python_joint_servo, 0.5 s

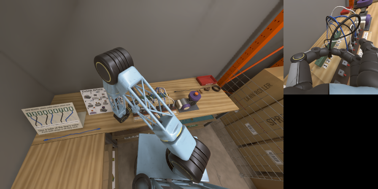R joints -51 52 6 128 93 -76 114, 520 226 225, 74 -59 -33, -67 -63 -38, 5, tips 0 -18 158, 30 95 176, 0 10 161, -30 95 176. Torso joints 661. Base. Head 3 53. Camera 14 208 1004, 60 3 -80, 5 -100 0
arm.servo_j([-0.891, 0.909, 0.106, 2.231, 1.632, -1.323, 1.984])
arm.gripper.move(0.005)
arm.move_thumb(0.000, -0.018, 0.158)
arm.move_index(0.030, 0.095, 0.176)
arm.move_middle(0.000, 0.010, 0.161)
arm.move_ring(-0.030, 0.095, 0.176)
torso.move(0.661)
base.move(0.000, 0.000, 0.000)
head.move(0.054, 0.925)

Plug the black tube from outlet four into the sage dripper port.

arm.servo_j([-1.030, 1.181, 0.023, 2.142, 1.689, -1.374, 1.770])
arm.gripper.move(0.000)
arm.move_thumb(0.000, -0.001, 0.147)
arm.move_middle(0.000, -0.015, 0.144)
arm.move_ring(-0.030, 0.094, 0.176)
